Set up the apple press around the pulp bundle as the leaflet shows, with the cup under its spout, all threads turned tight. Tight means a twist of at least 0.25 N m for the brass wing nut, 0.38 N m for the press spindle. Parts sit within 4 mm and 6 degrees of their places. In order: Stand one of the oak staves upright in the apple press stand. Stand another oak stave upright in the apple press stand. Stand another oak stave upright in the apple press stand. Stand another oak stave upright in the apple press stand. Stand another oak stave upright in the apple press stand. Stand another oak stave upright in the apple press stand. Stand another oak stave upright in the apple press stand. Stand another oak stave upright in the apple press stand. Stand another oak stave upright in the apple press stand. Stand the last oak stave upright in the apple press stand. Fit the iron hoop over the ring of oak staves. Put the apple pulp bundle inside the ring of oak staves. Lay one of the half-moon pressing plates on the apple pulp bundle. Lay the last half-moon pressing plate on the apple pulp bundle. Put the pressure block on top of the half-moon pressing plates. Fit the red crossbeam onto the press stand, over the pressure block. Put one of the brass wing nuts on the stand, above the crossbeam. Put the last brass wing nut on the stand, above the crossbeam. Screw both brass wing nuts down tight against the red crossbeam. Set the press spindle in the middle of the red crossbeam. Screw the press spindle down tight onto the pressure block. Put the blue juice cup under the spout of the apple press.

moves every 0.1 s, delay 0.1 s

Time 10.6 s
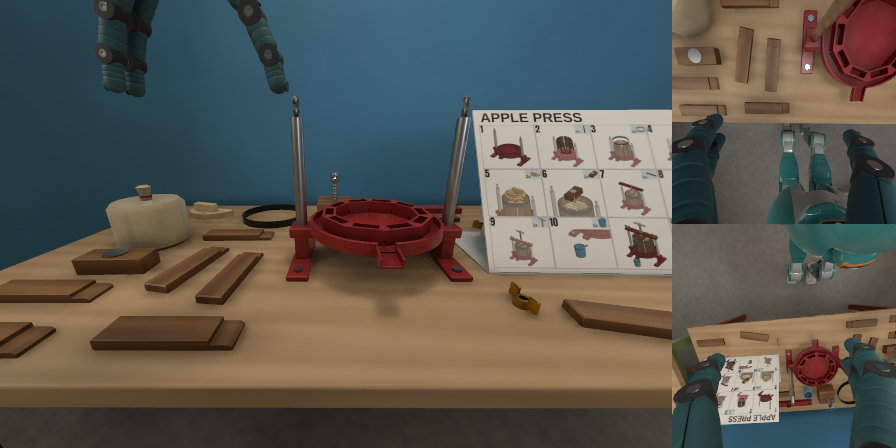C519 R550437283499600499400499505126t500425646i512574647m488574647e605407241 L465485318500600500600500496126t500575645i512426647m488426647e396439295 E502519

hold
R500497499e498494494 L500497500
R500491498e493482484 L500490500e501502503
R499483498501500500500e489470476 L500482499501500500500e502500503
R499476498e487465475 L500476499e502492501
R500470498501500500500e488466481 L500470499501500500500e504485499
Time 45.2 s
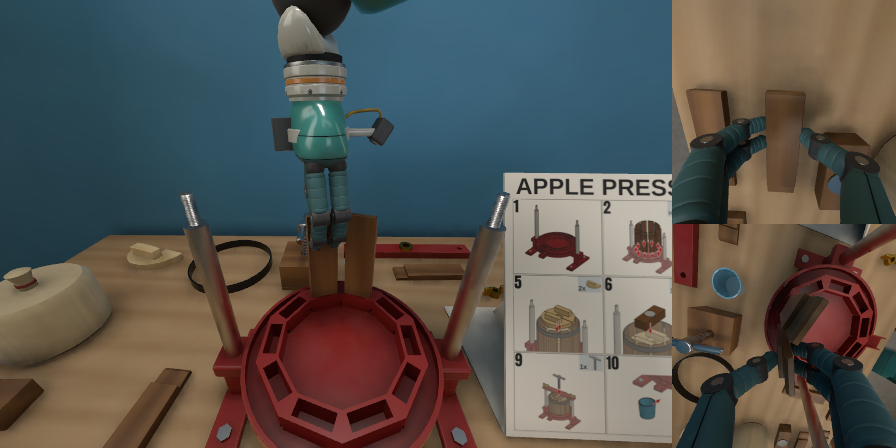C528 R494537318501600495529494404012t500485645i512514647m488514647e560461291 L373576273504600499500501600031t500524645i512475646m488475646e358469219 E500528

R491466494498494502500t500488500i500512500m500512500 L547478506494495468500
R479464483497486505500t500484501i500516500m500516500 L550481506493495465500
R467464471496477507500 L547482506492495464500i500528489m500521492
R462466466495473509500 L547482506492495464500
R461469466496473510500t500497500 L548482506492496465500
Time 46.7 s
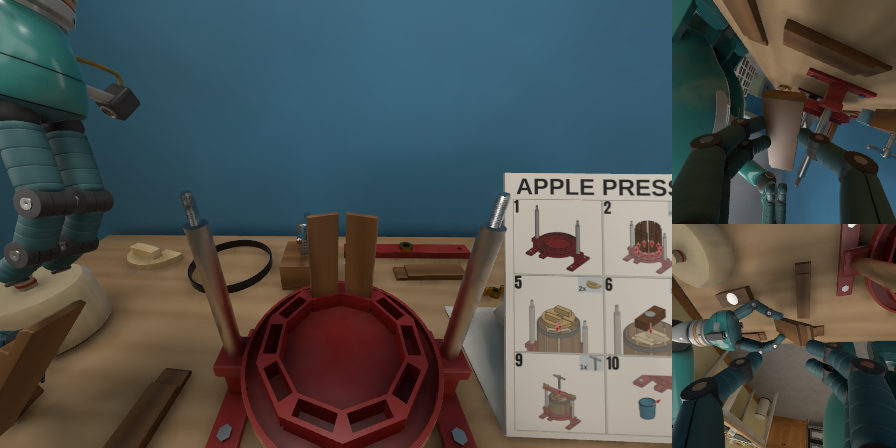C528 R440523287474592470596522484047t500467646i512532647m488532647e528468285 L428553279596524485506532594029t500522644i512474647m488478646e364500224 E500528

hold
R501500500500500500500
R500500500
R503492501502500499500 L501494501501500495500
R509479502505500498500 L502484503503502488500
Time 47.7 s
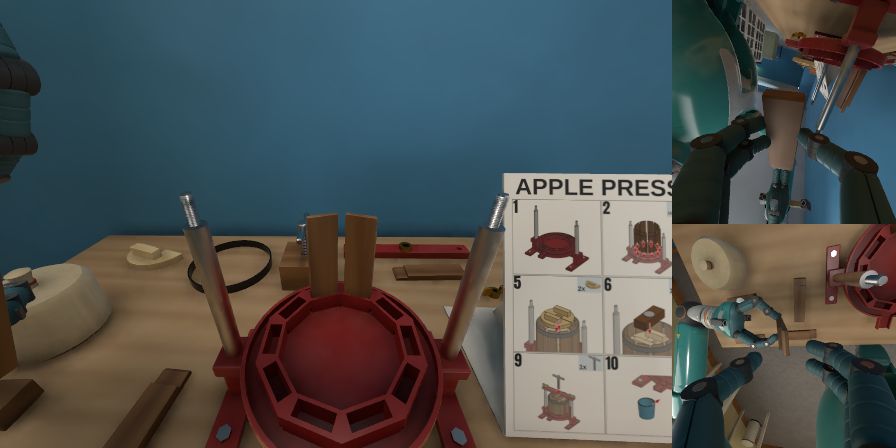C528 R442504284480597487598519490047t500467646i512532647m488532647e529453285 L429536282597487482520516597029t500522644i512474647m488478646e369509227 E500528

R494496502 L501494502501500495500
Lt500472487i500529488
hold
hold
R499505499500500501500t500506500i500494500m500495500
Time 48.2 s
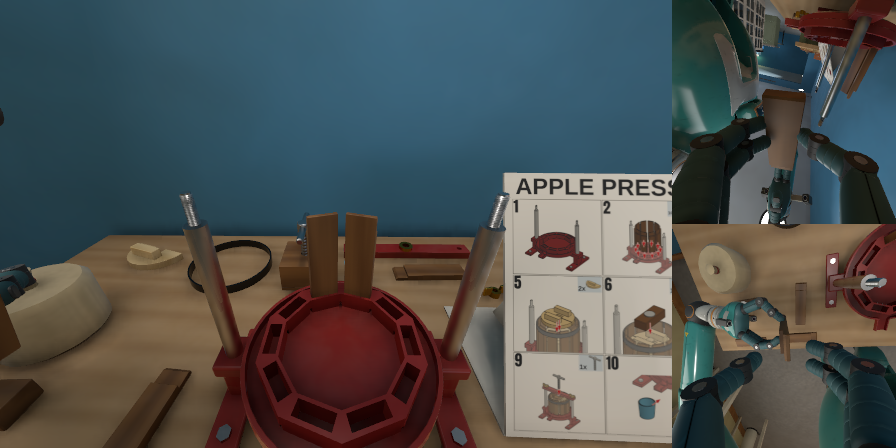C528 R440502284482598490598517490047t500467646i512532647m488532647e524449282 L429533282596480481521513597029t500522644i512474647m488478646e370511227 E500528

R498511499
R497516499499500501500t500506500i500494500m500495500
R496519498t500506500i500494500m500494500
R496521498t500506500i500494500m500494500
R496520498t500506500i500494500m500494500
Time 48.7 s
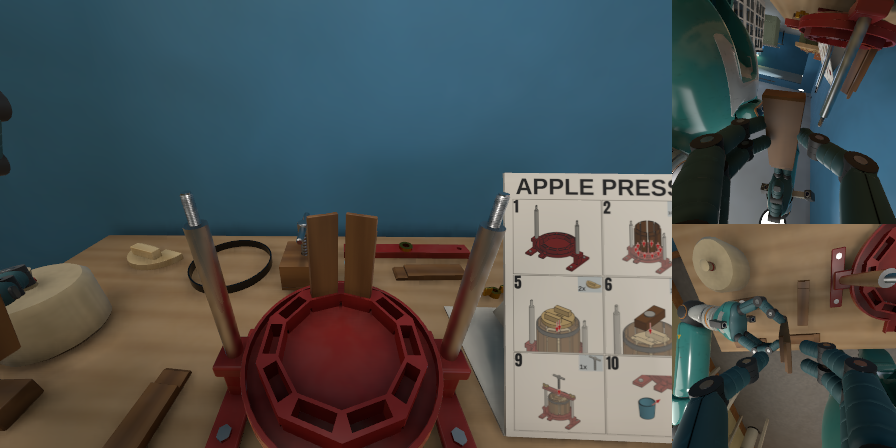C528 R438510284481598489598518490032t500475646i512524647m488525647e524453283 L429533282596480481521513597029t500522644i512474647m488478646e370511227 E500528

R498515498t500506500i500494500m500494500
R499509499t500506500i500494500m500494500
R499504500t500506500i500494500m500494500
Rt500506500i500494500m500494500
Rt500506500i500494500m500494500
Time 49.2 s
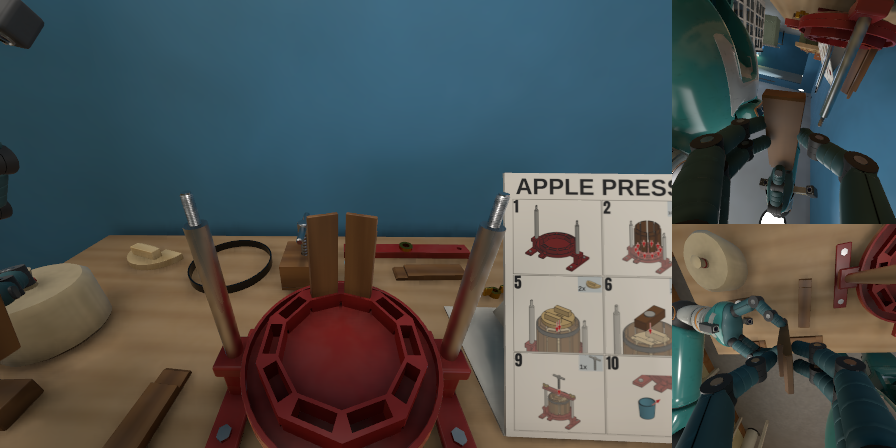C528 R437515283481597489598518490014t500485646i512515647m488516647e523457283 L429533282596480481521513597029t500522644i512474647m488478646e370511227 E500528

Rt500501500i500499500m500494500
Rt500512494i500490495m500491496 L500500500
Rt500523487i500481491m500483491
Rt500532480i500475487m500476487
R500500500t500530481
Lt500478491i500523491m500516495
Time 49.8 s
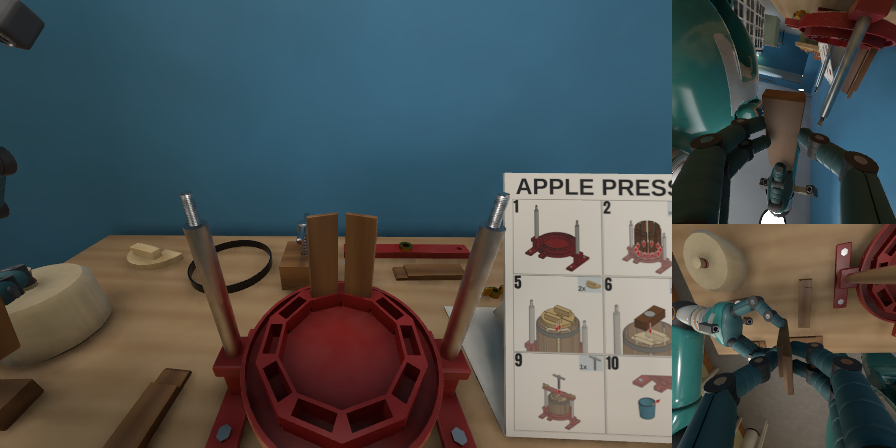C528 R437516283481598489598518490007t500488645i512513646m488513646e523457283 L429533283596480481521513597029t500522644i512474647m488478646e370511227 E500528

Lt500492498i500508498m500505499
R502499500t500529482m500476488 L499501500500499500500t500501500i500499500m500499500
R515498499500503499500 L492502501500500500500t500502500i500498500m500498500
R529497497500506497500 L484505502500501501500t500503500i500498500m500496500
R542496496499509495500 L479510501501501505500t500506500i500495500m500493500
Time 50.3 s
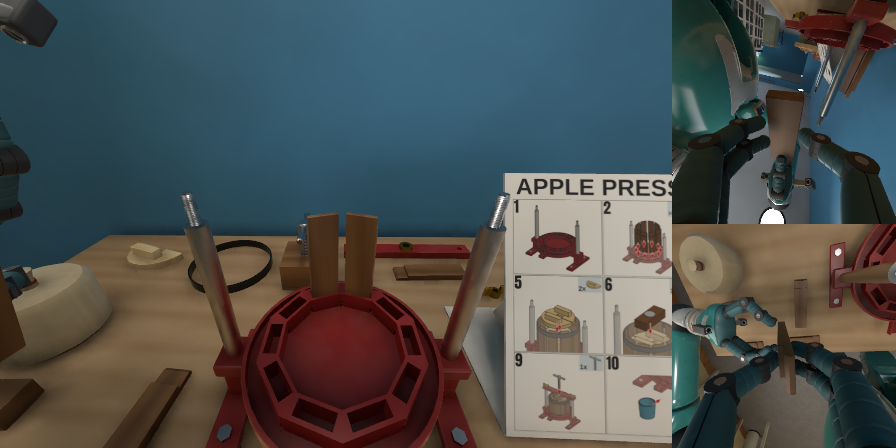C528 R442515283482598490598517487007t500489644i512513646m488513646e526456284 L427534283596480481521513597033t500524645i512472647m488477646e370511228 E500528

R548496497499511494500 L477519497502500511500t500510500i500493499m500490500
R547495499499511494500 L479532487504500523500t500509500m500491500
R545494504500511493500 L481542477506500535500t500506501e478464482
R549493518500512493500 L475537478506500540500
R550494532500512493500 L466527483506500541500
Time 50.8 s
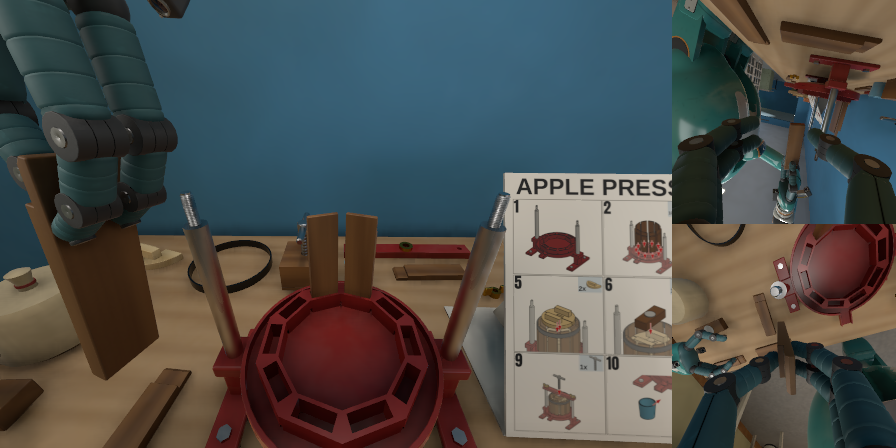C528 R467512283491599493594507467007t500489644i512513646m488513646e545451288 L415551276596522481516514598052t500535645i512465646m488466646e365502225 E500528

R540507540500512493500 L459521486507500541500
R524521543501512494500 L454519486507499541500
R512531540501512494500 L455517483507499541500
R507533533501511494500 L461513479507499540500
R505526522502508495500 L470508475506499535500
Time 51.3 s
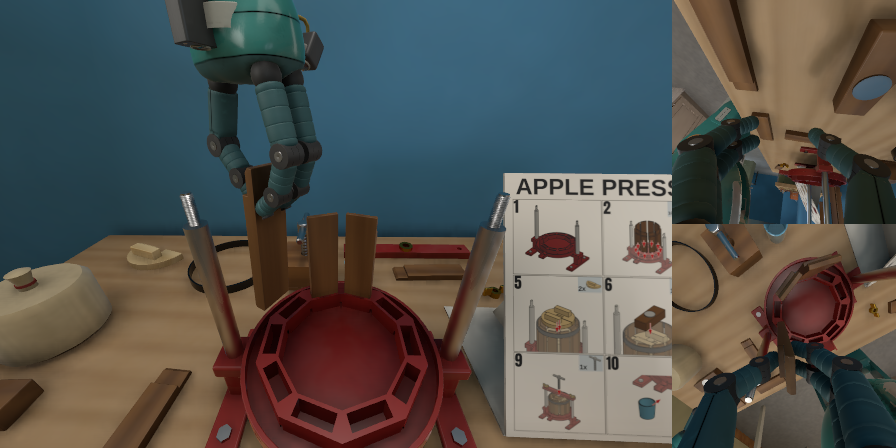C528 R483522304501600494584496446007t500489644i512513646m488513646e556453290 L391563268552585489505510599053t500536646i512465646m488465646e357472216 E500528

R502516513502504497500 L479504472505499529500
R501511509501503499500 L483502471505500526500
R500507504 L488500474504500521500
R500503502 L493499478503499517500
R500500501501500500500 L497499487502499510500
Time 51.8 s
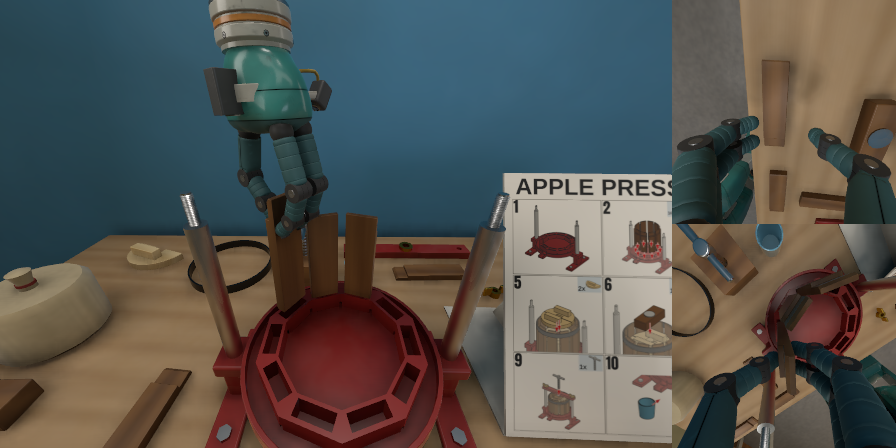C528 R484529310504600495580494440007t500489644i512513646m488513646e552458290 L380565253505600498502502600053t500536646i512465646m488465646e361447214 E500528

hold
hold
L499501500
R500500500
R500502500 L500507499
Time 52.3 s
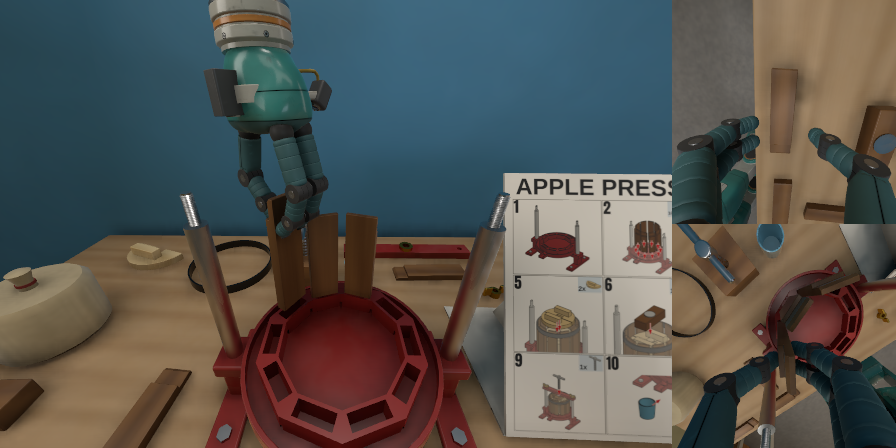C528 R484529311504600496580494440007t500489644i512513646m488513646e552458290 L379565251499600499501501600053t500536646i512465646m488465646e362445214 E500528

R500504500 L500515499
R499507500 L499522499
R499508500 L499525500
R500508500 L500524500
R501507500 L500520500500501501500
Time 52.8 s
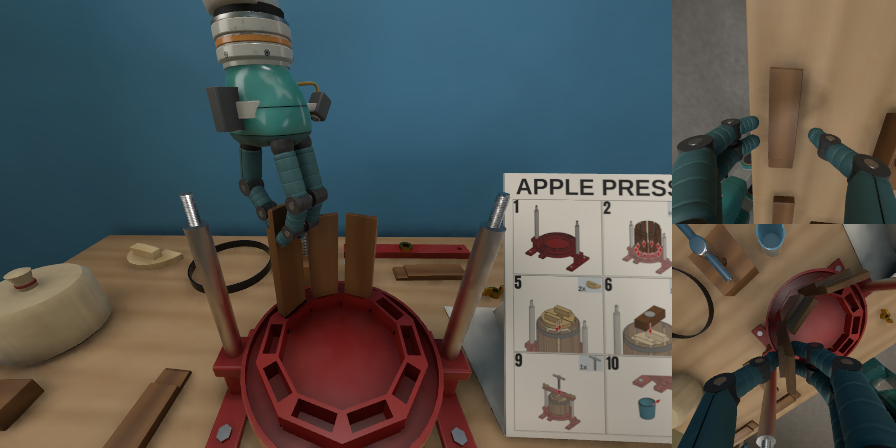C528 R484532311504600496580494440007t500489644i512513646m488513646e552460290 L379575251499600499501501600053t500536646i512465646m488465646e359455213 E500528

R500504500 L500515500
Rt500528483i500474487m500475487 L500510500500500500500
R500500500
R500500500 L500501500
hold
Lt500501500
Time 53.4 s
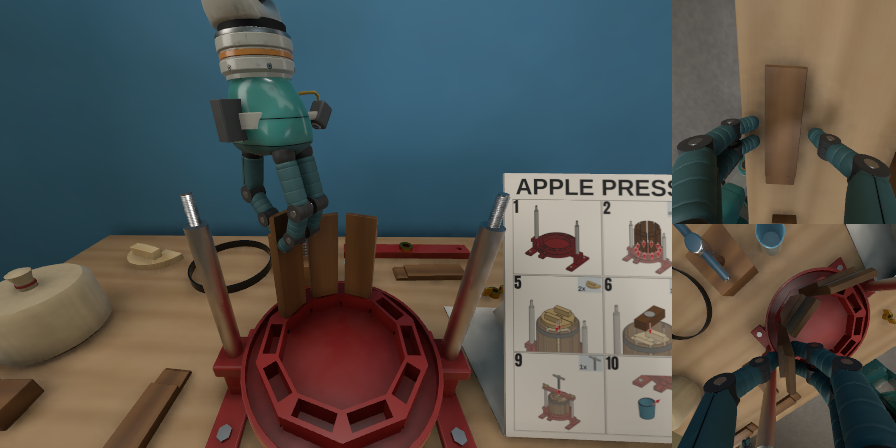C528 R484534311504600496580494440007t500488644i512513646m488513646e552461290 L379581251499600499501501600053t500536646i512465646m488465646e357464211 E500528

Lt500497500i500503501m500503501
R500502500 Lt500488500i500511501m500511501
R500505500 Li500512500m500512500
R499508500500501499500 Lt500489500i500513500m500512500
R499510499501501499500 Lt500499500i500506500m500502500
R499508499 Lt500495499i500504499m500504499
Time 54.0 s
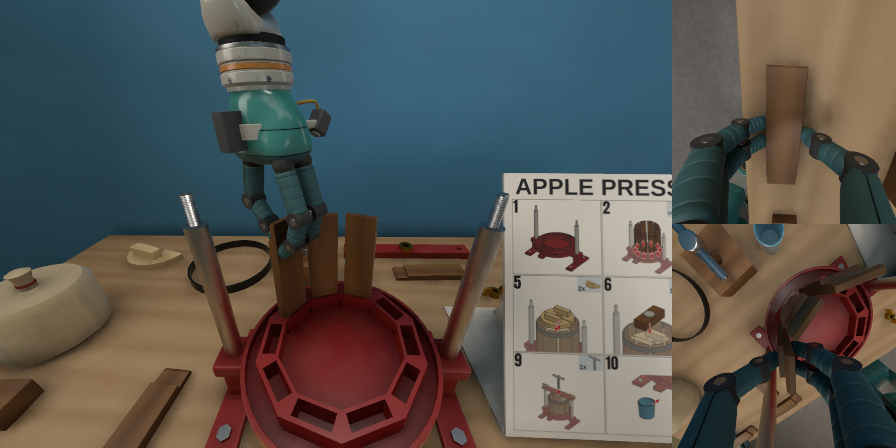C528 R484537311505600496579494439007t500488644i512513646m488513646e551462290 L379581251498600499501501600035t500526646i512474647m488474647e357464212 E500528

R500505500 Lt500482493i500513495m500514495
Lt500471487i500521492m500522492
R500501500 Lt500467484i500524491m500525491
Li500525491m500525490
hold
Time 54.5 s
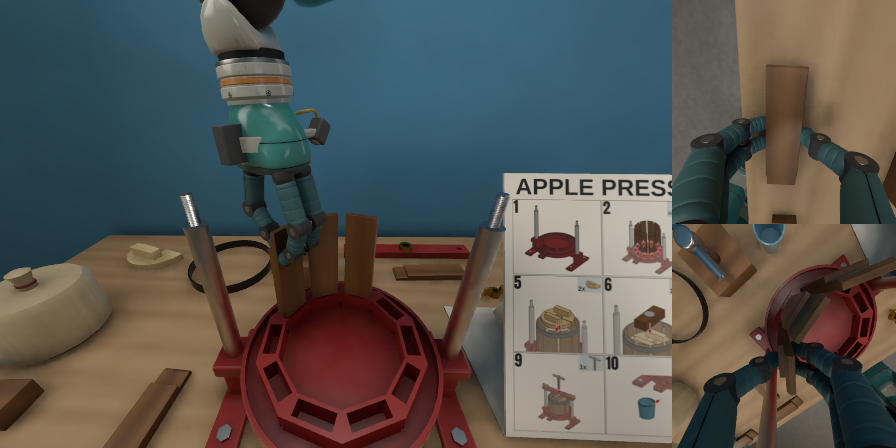C528 R484538310505600497579494439007t500489644i512513646m488513646e551463290 L379581251499600499501501600031t500524645i512475646m488476646e357464212 E500528

Rt500523488i500479490m500479490 L500500500t500468485m500526490
Rt500509496i500492497m500492497 L500493500
R500500500t500499500i500501500m500501500 L502485499500500499500
R500493500t500498500i500502500m500502500 L514479495498501493500
R499483500t500497500i500503500m500503500 L528476489496503485500
R497471499500499500500t500497500i500503500m500503500 L540474486495504479500
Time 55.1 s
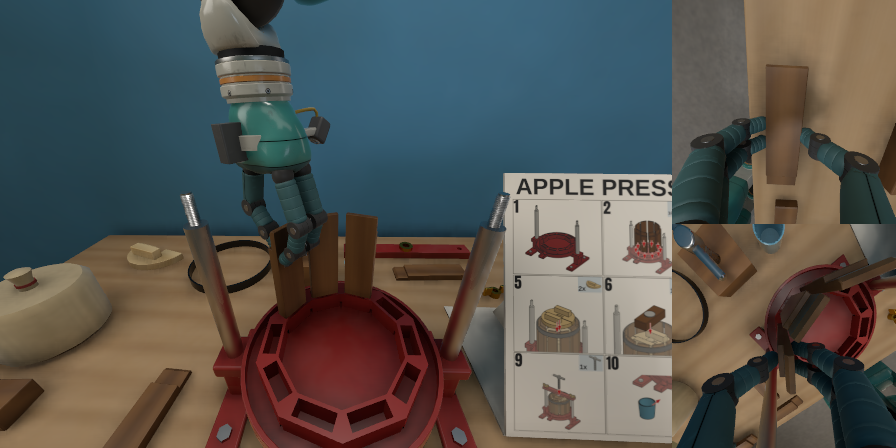C528 R484537310505600497579494439012t500486645i512515647m488515647e551463290 L382576250503600498502502600031t500524645i512475646m488476646e358457212 E500528

R494464496500498500500t500489500i500510500m500510500 L548474486495504475500
R486459489500496501500t500483501i500516500m500515500 L547473492495503474500
R477455481500493502500m500513500 L542471499495503474500
R469457477500492502500 L540468506495504472500
R463462476500492502500 L540464511495504471500
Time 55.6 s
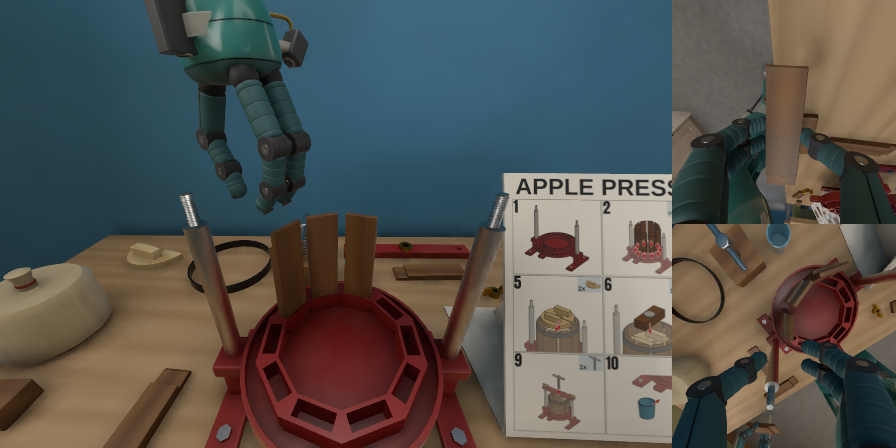C528 R478517306503600497583496445041t500470646i512529647m488529647e548452289 L406561244544589487511509599031t500524645i512475646m488476646e361448214 E500528

R455471476501491502500 L535461520496503471500
R450482478501491502500t500499500 L527461528496503471500
R445491477500491502500 L517465534496503470500
R442495476500491502500 L506472537496502471500
R442496472501491503500 L498476541496502471500
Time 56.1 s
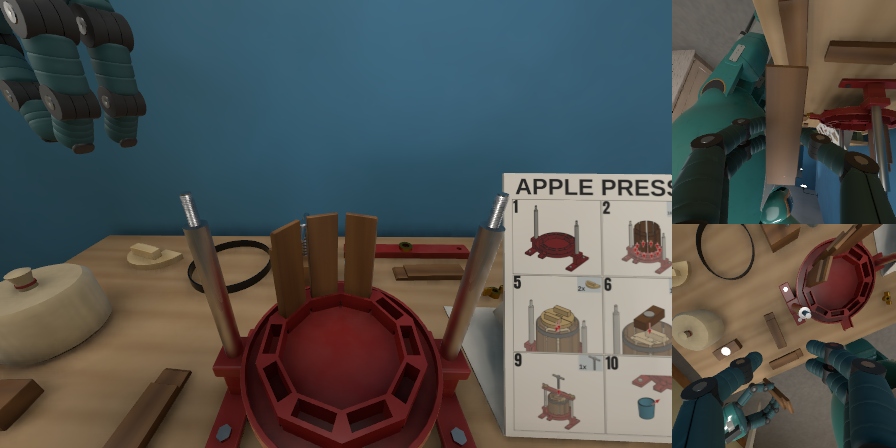C528 R452503293500600498591499459047t500467646i512532647m488532647e526446282 L424540256582552477522508597031t500524645i512475646m488476646e358461215 E500528

R445495469502491503500 L493478545497501471500
R456496471502493502500 L492482541497501476500
R471497478501495502500 L493488529498500483500
R484498488 L496493517499500490500
R494498496500499501500 L499498507
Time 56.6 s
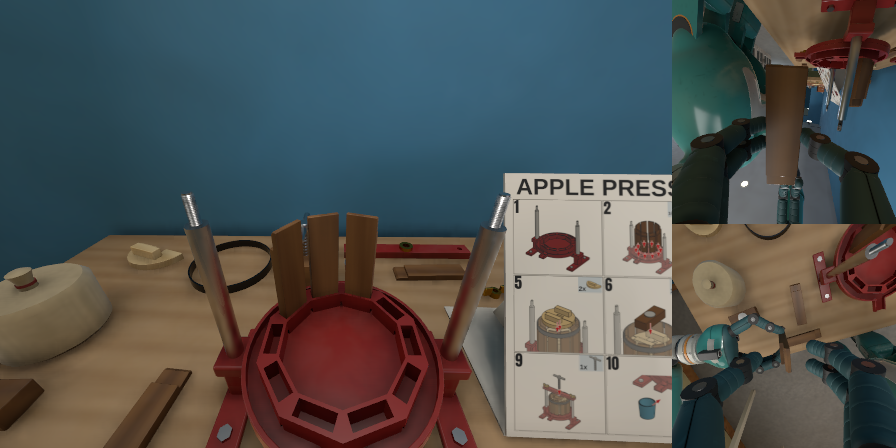C528 R426501279497600500596503473048t500467646i512532647m488532647e502446266 L421527277596508474526502596031t500524645i512475646m488476646e361490226 E500528

hold
hold
hold
hold
R500506500t500506500i500495500m500495500
R500512501
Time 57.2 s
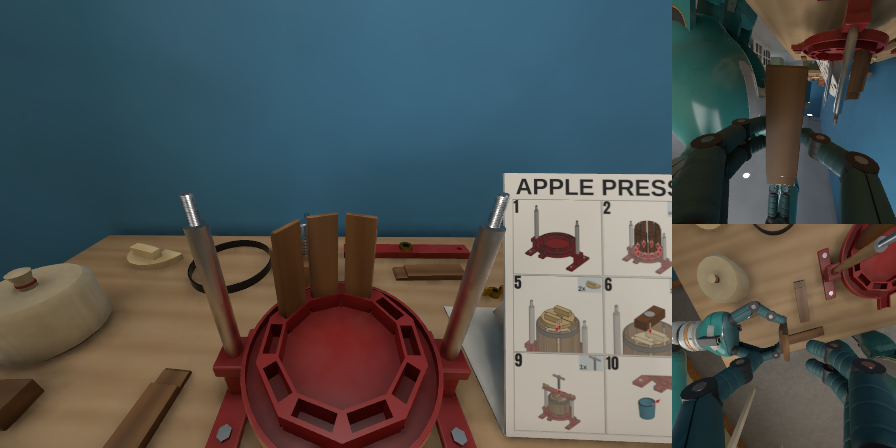C528 R425501278496600500596504474048t500467646i512532647m488532647e500446265 L420527278596505473527501596031t500524645i512475646m488476646e362492227 E500528

R500517501500500501500t500506500i500495500m500495500
R499519501t500506500i500494500m500494500
R499521501t500506500i500494500m500494500
R499520500t500506500i500494500m500494500
R499515500t500506500i500494500m500494500
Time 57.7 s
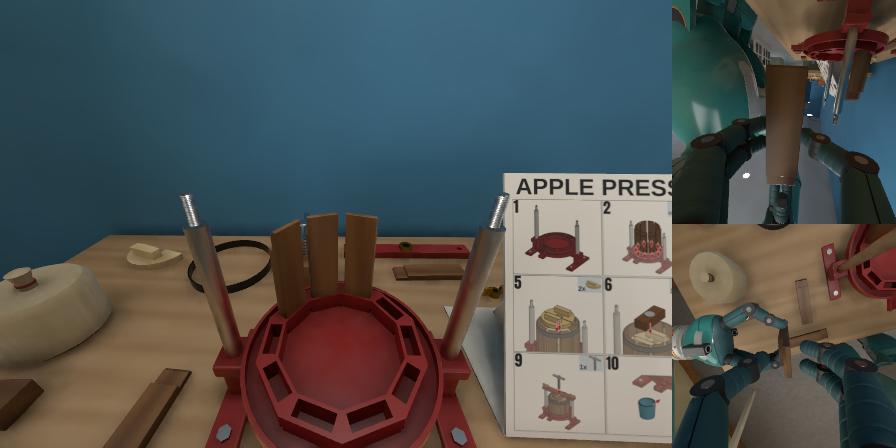C528 R424510278495600500596505474030t500476646i512524647m488524647e501451266 L420527278596505473527501596031t500524645i512475646m488476646e362492227 E500528

R499510500t500506500i500494500m500494500
R500505500t500506500i500494500m500494500
Rt500506500i500494500m500494500
Rt500506500i500494500m500494500
Rt500501500i500494500m500494500
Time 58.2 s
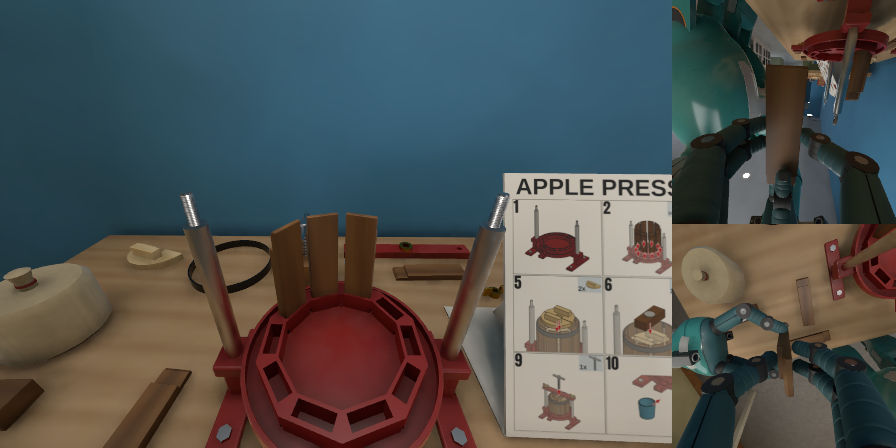C528 R424515278495600500596505474013t500485646i512516647m488515647e501454267 L420527278596505473527501596031t500524645i512475646m488476646e362492227 E500528

Rt500506497i500495498m500495498
Rt500519491i500487494m500486494
Rt500530483i500479489m500479489
Rt500532480i500476488m500476487
Ri500476488m500475487
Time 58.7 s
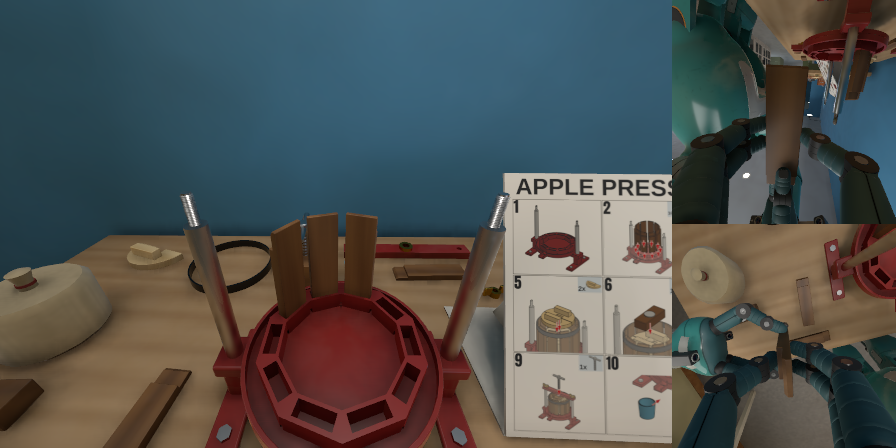C528 R424515278495600500596505474008t500488646i512513647m488513647e501454267 L420527278596505473527501596031t500524645i512475646m488476646e362492227 E500528

B499498502
B498494506
B498490510
B497486513
B496482517
